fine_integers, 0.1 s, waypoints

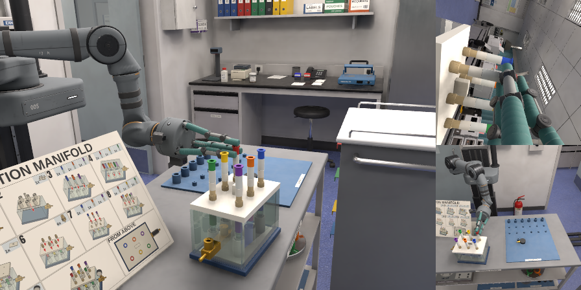R 656 85 220, 99 -11 -3, 10 85 52, 17. Base. Camera 967 -698 509, -39 87 -31, 92 40 -3
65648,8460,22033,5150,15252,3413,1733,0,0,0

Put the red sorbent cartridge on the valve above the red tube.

65646,8448,21923,5142,15307,3396,2754,-3,45,6
